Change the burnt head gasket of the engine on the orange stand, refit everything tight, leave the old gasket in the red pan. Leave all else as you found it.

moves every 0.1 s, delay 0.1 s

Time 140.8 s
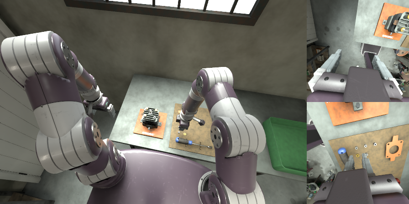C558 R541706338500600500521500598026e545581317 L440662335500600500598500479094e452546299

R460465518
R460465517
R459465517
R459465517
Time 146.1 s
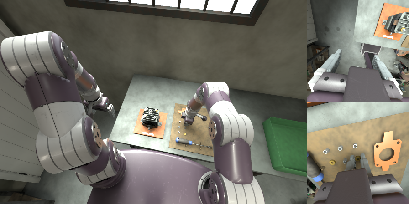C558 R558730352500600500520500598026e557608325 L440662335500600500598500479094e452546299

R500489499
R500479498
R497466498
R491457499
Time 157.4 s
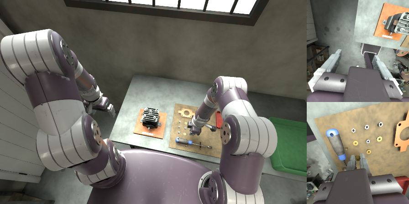C558 R564723331499600499520501598016e563598319 L439662335500600501598500479094e451546300

R501519499
R500509499
hold
hold
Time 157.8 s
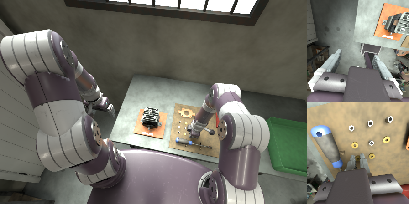C558 R564730331500600500520500598016e563603319 L440662335500600501598500479094e451546300

hold
R500500499500501500524 L507502503500507500500
R501499499 L515506507500515500500
R501490499500500500500e500490506 L524510511500525500500e504503506
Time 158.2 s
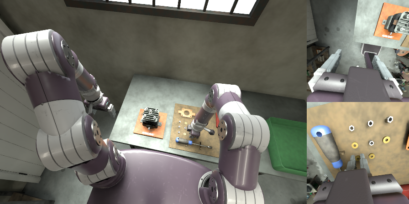C558 R564730331500600500521500598039e564603319 L442663336500600500596500472094e453547302

R500479500 L530512515500533500500
R496466501e496467505 L534514517500537500500e508507510
R490457503 L534514517500538499500
R481456508499500500500e482461495 L534514517500538499500
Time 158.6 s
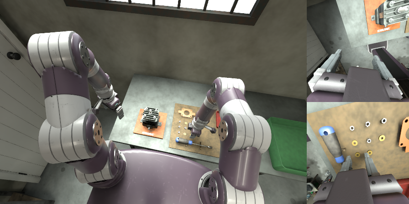C558 R563719331500600500521500598040e561589320 L454669343499600500572500430094e459552309

R474459514 L534514518501538499500
R471460516 L534514518501537499500
R469460516 L536515518501537499500
R469460516 L539516516501536499500
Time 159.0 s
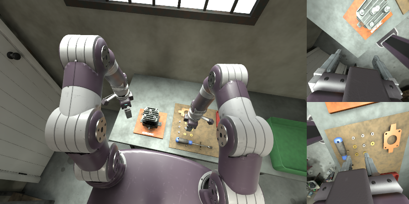C558 R552701338500600500521500598040e552575316 L469675351499600499524500403094e468559317

R471462515 L543516513500533499500
R477470511 L546515505500523499500
R483478508 L548514498501513499500
R491488504e496496496 L540510495e527507507
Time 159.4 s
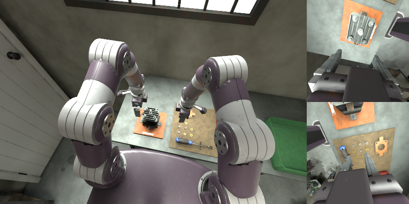C558 R541687343500600500521500598040e545567311 L488682355499600499483499402094e480566321

Re499499499 L529507495501502499500e513501505
Re500501500 L515504496e510503502
hold
hold
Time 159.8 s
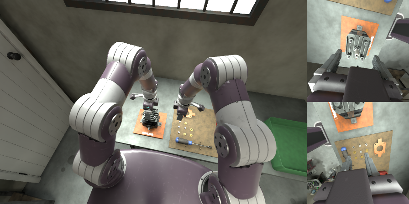C558 R539686344500600500521500598040e545567310 L498686353499600500479499402094e485567323

hold
hold
hold
L502506501
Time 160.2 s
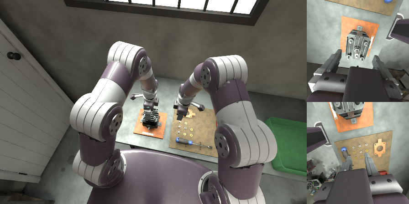C558 R540686344500600500521500598040e545567310 L498686353500600500480500402094e485567323

L502514502
L501520501
L500522499
R500499499 L500519498501500499500
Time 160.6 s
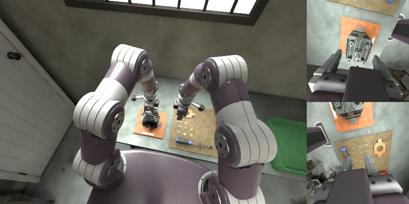C558 R540686344500600500521500598040e545567310 L499693354500600500480499402094e487574326

L500513499
L500506499
hold
hold
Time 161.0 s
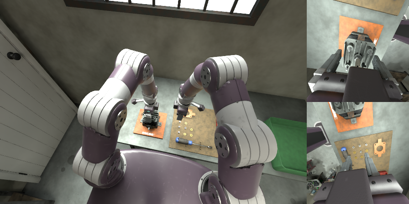C558 R540686344500600500521500598040e545567310 L499698354500600500480500402094e487577328

L500499499500500500460
L500499499500500500460
L500499499500500500460
L500499499500500500490
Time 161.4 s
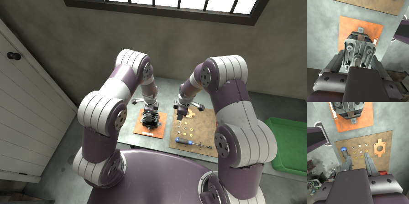C558 R540686344500600500521501598040e545567310 L499698354500600500480500402080e487577328

L500499499500500500490
L500499499500500500490
L500498499
L500490499
L500481499
L500474499
L499470499
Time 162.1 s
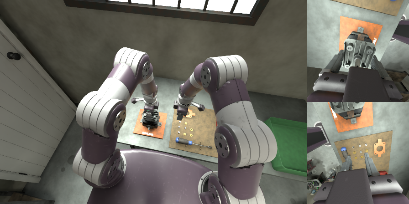C558 R540686344500600499521501598040e545567310 L499693354500600500480500402080e486571325

L497466499
L492467499
L473477501500501501500
L454490501
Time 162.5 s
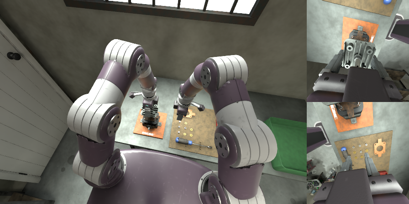C558 R539686344500600499521501598040e545567310 L493679354500600500479500402080e480562320

L445497500
R498499500 L444498500
R489500501 L445499500
R478500503 L447499500
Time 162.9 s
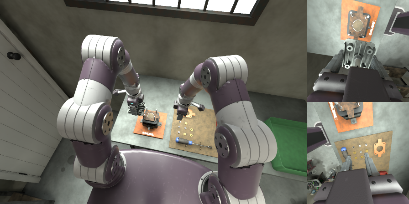C558 R538686345500600499521501598040e544567310 L470679355501600500478500402080e466560321

R464501506 L457499500
R453502509501500500500 L468498499
R449504510 L484498499
R453509510 L495499499
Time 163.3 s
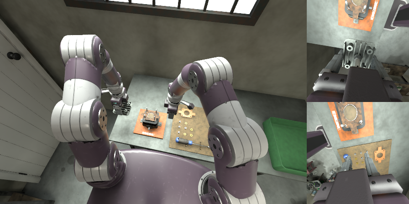C558 R522687348501600500521500598040e533572311 L456678355500600500479500402080e458560321

R471524506
R489538502 L502498499500500500500
R498536500
R501525499
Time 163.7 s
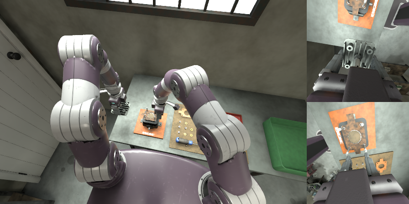C558 R511700350501600500521500598040e526584315 L456679355500600500479500402080e458560321

R501512498
R501504498
hold
hold
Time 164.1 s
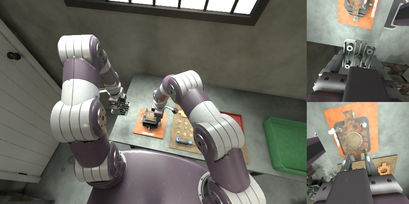C558 R511704350500600500521500598040e526587316 L456679355500600500479500402080e458560321

R501499499500500500460
hold
hold
hold
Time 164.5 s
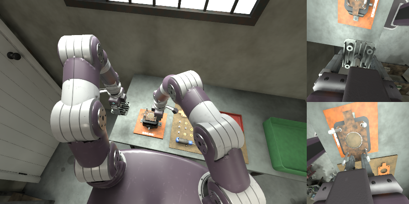C558 R511704350500600500521500598020e526587316 L456679355500600500479500402080e458560321

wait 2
R501497499
R501490499
R501482499
R501476498
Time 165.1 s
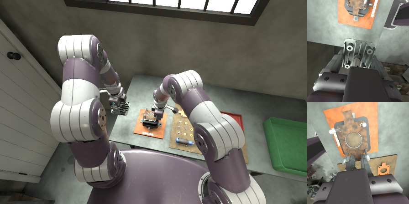C558 R511701350500600500521500598020e527584315 L456679355500600500479500402080e458560321

R501473498
R501470499
R504469499500502500500
R520474500500516500500
